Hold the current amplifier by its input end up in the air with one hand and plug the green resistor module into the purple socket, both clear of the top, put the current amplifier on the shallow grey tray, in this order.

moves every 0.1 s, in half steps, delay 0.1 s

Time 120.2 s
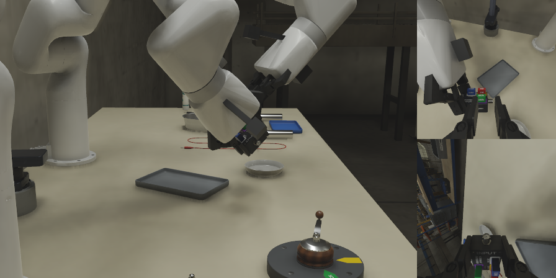C514 R521560487552571547431568474045e446453412 L522541504434571477468501595029e464473528

R454514522486492528500 L527460582499500503540e527514529
R448516526485490530500 L520476571499500503540
R447518524485490532500e515522544 L515484552500500500540
R447520524485490532500e516526547 L507492527500502500534
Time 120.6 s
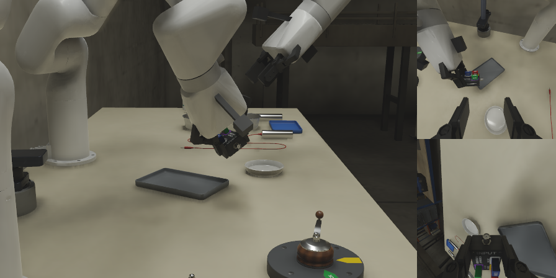C514 R511563491534585541421550464045e448455418 L528534520434571476468502595060e468475534

R449522523487490532500 L502498512
R449526523488488534500
R452530520486488534500
R452536520486490534500
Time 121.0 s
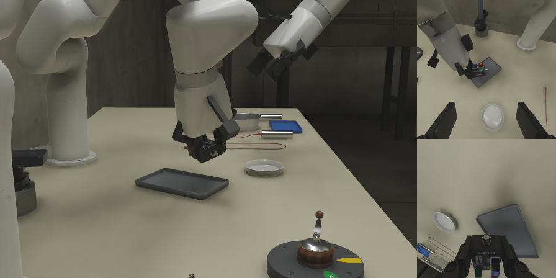C514 R500568496511594533415526453045e452461428 L528533522433571476468502595089e470476536

R450544521487490532500
R459556516491492528500
R471558514494494521500
R485550507497496511500
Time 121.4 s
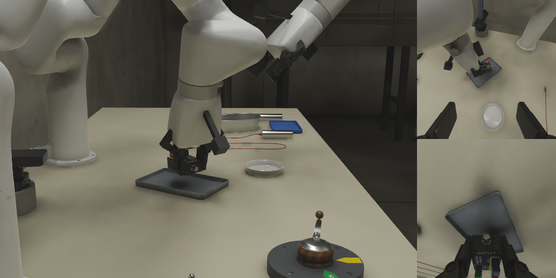C514 R491578500488596525416503446045e459472438 L528533522433571477468502595089e470476536

R493532504499498504500
R501514502
hold
hold
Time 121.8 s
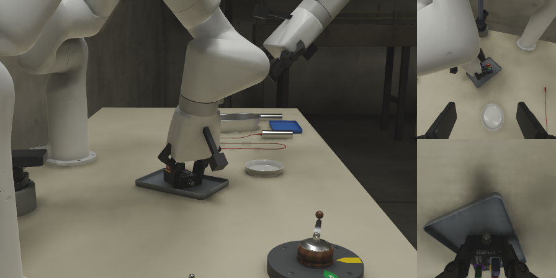C514 R489584501485596524416500445045e462478441 L528533522433571477468502595089e470476536

hold
R499502498500500500512
hold
hold
hold
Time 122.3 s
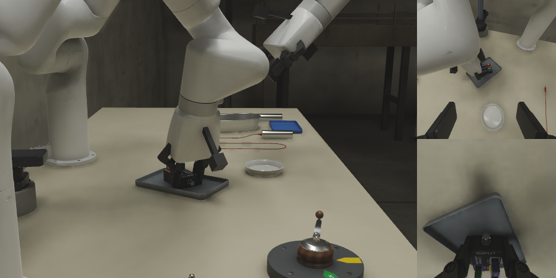C514 R489585500485596523416500445049e462478441 L528533522433571477468502595089e470476536

hold
hold
R500488500
R502468499
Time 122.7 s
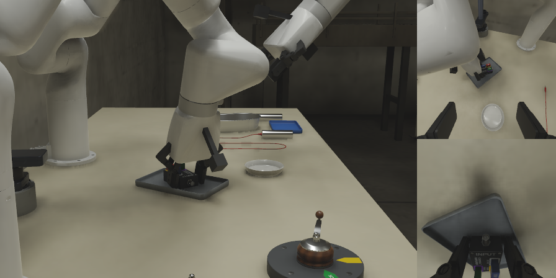C514 R489585500485596523416500445057e462478441 L528533522433571477468502595089e470476536

R504444499500500500514
R504428494
R506420492500500500528
R509420489
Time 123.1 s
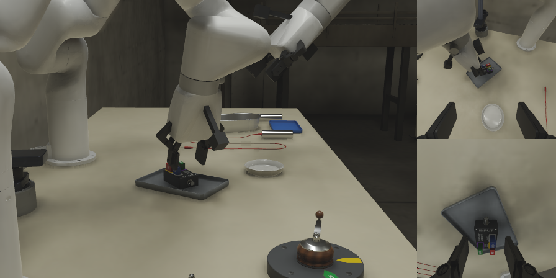C514 R490572500485596524416500446061e460473438 L528533522433571477468502595089e470476536

R508432487500500500525
R507446489
R504466492
hold
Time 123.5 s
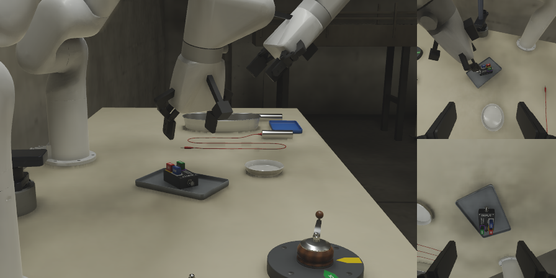C514 R491558497485596524416501446089e457468434 L528533522433571477468502595089e470476536

hold
hold
hold
R500500500
